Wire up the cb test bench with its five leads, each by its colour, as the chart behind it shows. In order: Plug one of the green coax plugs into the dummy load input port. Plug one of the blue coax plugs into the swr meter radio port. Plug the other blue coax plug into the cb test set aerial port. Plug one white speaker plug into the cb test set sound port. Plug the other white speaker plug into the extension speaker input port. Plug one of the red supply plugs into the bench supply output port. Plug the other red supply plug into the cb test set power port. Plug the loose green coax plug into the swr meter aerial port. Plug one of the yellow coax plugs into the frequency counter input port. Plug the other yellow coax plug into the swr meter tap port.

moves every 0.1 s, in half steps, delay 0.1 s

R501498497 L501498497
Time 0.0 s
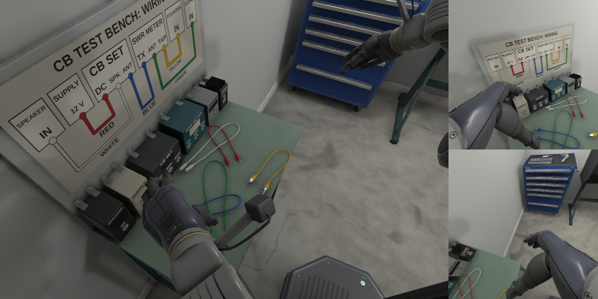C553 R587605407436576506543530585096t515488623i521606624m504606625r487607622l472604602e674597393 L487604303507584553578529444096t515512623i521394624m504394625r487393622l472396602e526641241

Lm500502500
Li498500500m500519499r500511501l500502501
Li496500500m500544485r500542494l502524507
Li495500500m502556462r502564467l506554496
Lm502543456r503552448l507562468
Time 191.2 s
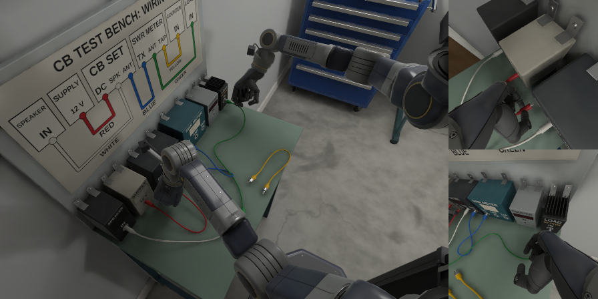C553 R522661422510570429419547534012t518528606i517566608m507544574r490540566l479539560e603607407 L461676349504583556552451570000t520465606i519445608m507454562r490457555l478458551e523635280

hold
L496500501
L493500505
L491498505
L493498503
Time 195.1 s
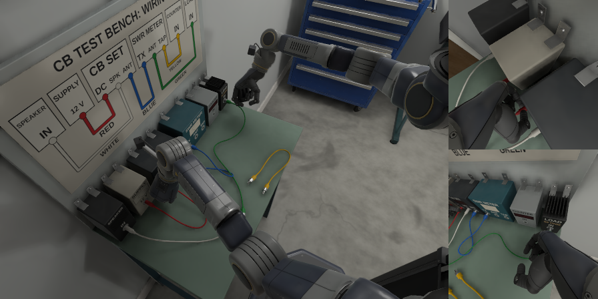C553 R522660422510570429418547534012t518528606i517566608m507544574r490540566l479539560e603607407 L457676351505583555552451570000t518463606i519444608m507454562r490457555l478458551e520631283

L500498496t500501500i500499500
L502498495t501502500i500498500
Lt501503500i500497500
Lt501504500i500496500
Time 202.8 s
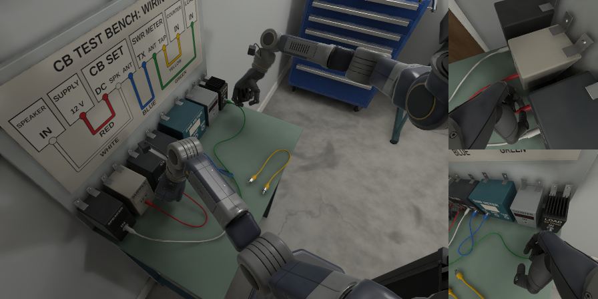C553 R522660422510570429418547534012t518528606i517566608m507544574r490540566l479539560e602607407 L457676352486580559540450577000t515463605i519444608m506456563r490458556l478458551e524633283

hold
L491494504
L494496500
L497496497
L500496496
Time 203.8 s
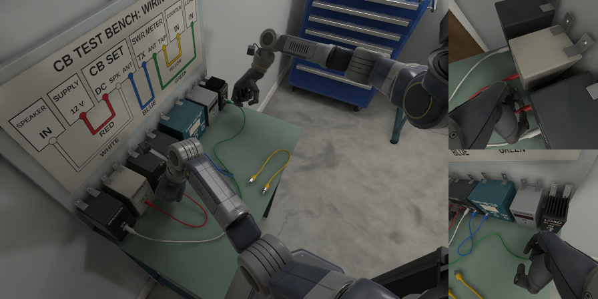C553 R522660422510570429419547534012t518528606i517566608m507544574r490540566l479539560e603607407 L457676352485579559540450577000t516464605i519444608m506456563r490458556l478458551e524634282

Lt500502500i500499500r500501500
Lt500503500i499497500r500501500
Lt500504499i499497499
Lt501506500i499493499m500501503r500500502l500501501
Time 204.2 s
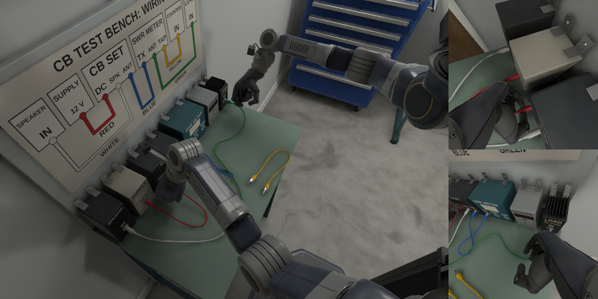C553 R522660422510570429419547534012t518528606i517566608m507544574r490540566l479539560e603607407 L457676352485579559540450577002t516466606i519442609m506456563r490459556l478458551e524634282

Lt501504500i499494499m500500506r500501504l500502504
Lt501501501i499496500m500500506l500501503
Lt501499501m500500506r500501506l501502504
Lm500500505l501501504
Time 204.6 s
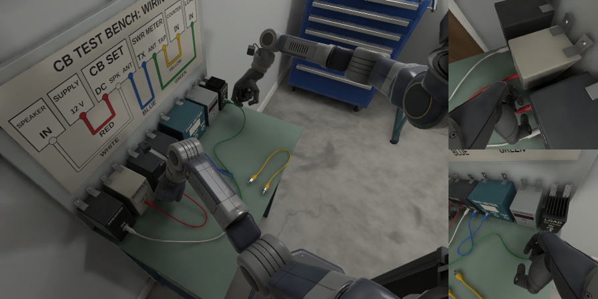C553 R522660422510570429419547534012t518528606i517566608m507544574r490540566l479539560e603607407 L457676352485579559540450577010t517471606i518436608m506456569r490460560l478460554e524634282

Lr500500504l501501504
Li500501500r500500502l500500502
L501490491m500500501r500500502l500500502
L502476482m500500501
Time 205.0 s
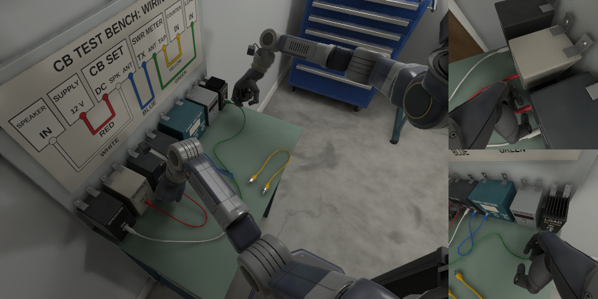C553 R522660422510570429419547534012t518528606i517566608m507544574r490540566l479539560e603607407 L457676352485579559540450577009t517470606i517436608m506456573r490460565l479461558e524634282

L507470478499502503500
L516470479497504508500
L529472480491508516500
L544472481488510524500
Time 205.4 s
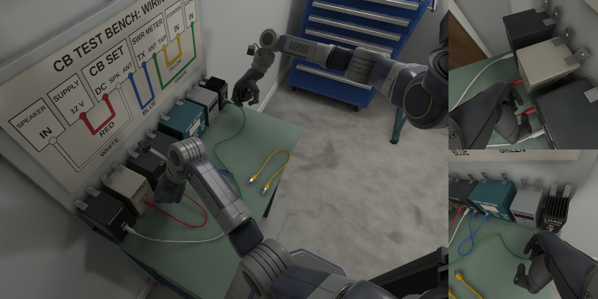C553 R522660422510570429419547534012t518528606i517566608m507544574r490540566l479539560e603607407 L458671348484580558543452577009t517470606i518436608m506456574r490460566l478461560e526636280

L552474480487512527500
L553474482485512527500
L545476483488512524500
L534482487492508518500
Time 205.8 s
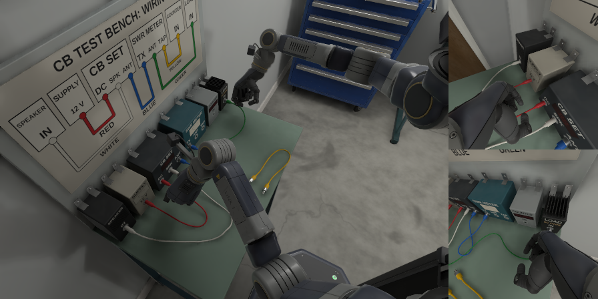C553 R522660422510570429419547534012t518528606i517566608m507544574r490540566l479539560e603607407 L468665344473581552557470577009t517470606i518436608m506456574r490460566l478461560e533642274

L520490490494504511500
L509494495
L503498497
hold
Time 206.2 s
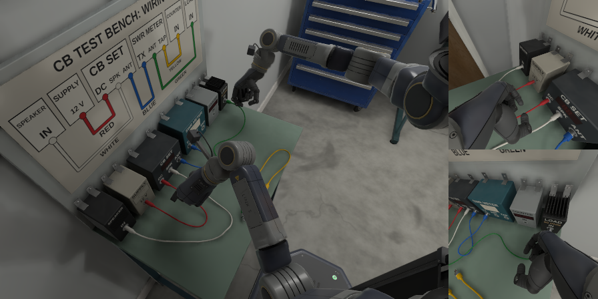C553 R522660422510570429419547534012t518528606i517566608m507544574r490540566l479539560e603607407 L473662343468581549562479575009t517470606i518436608m506456574r490460566l478461560e535644271

hold
hold
R502496478500498504500t500499500 L500498496502508499500t500502500i500498500
R500494455499496509500 L500498496504516499500
R499496430496496512500 L500496494504524499500t500502500
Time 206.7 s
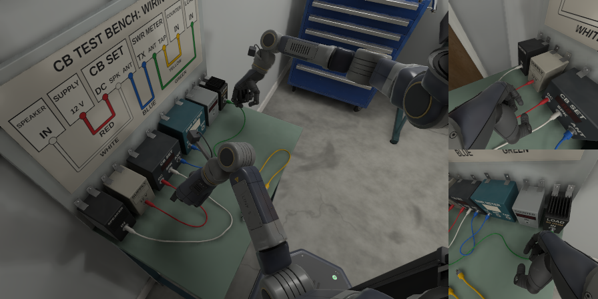C553 R522660419510569429417545533012t518528606i517566608m507544574r490540566l479539560e604608406 L473662343470581551565478573010t517470606i518435608m506456574r490460566l478461560e535644270

R499500413491498516500 L499494492506530498500
R500504404488496519500e540548465 L500496489507534495500
R500504404487494522500e535548463 L500496489507534495500
R497508403488494519500e529548459 L499496492505534496500
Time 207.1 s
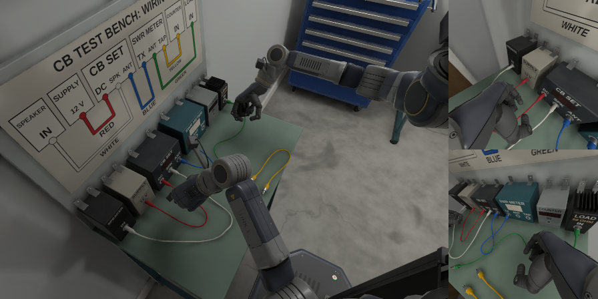C553 R521661400503566425411536528012t518527606i517566608m507544574r490540566l479539560e613617400 L474662342485579559579474555012t517472606i518434608m506456574r490460566l478461560e537647264

R497510403494492517500e524546457 L500498494504536494500
R499510402499490515500e520540456 L502498493504536494500
R498512400503488514500e517536459 L501498491504534494500
R498514400509486514500e514532463 L500496489504534494500
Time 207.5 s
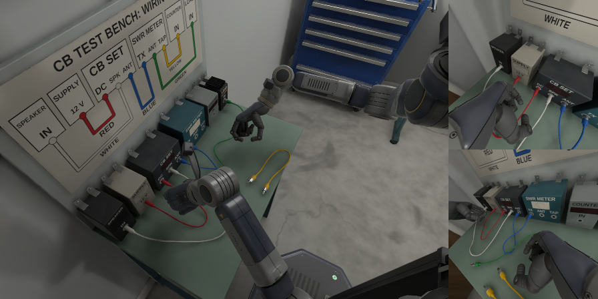C553 R521663379500563422406525521012t518527606i517566608m507544574r490540566l479539560e619626391 L474661341505578563590469532012t517472606i518434608m506456574r490460566l478461560e538648259

R498514400516484513500e511526468 L501498491504534494500
R497516403521484511500 L499498492504536494500
R498518405526486512500 L499498492502536493500
R497520409530486510500 L499498492502534493500
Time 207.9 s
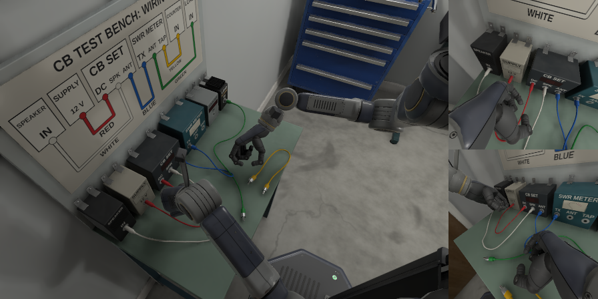C553 R520667359502573431402514512012t518527606i517566608m507544574r490540566l479539560e622632384 L475661339525575561593464506012t517472606i518434608m506456574r490460566l478461560e537648258

R500520415530486510500 L502498493502534493500
R499522419528488511500 L502500493500534494500
R499524423525490510500 L500498494500536494500e467488502
R500522438518492508500 L500498494500536494500
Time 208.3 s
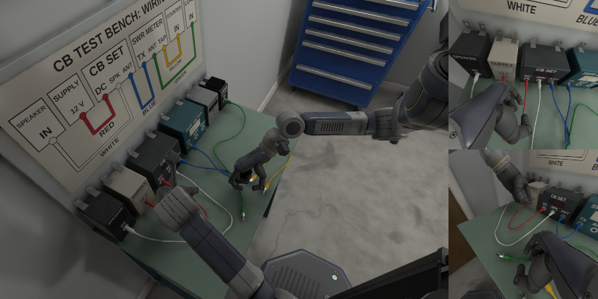C553 R520672341501586448400504505012t518527606i517566608m507544574r490540566l479539560e622636379 L476661338544573552590459482012t517472606i518434608m506456574r490460566l478461560e532646259

R501518457511494506500 L502498493500534494500
R501510480506496504500 L502498493500532494500
L502498493500530494500
R502500499 L500498496500524496500
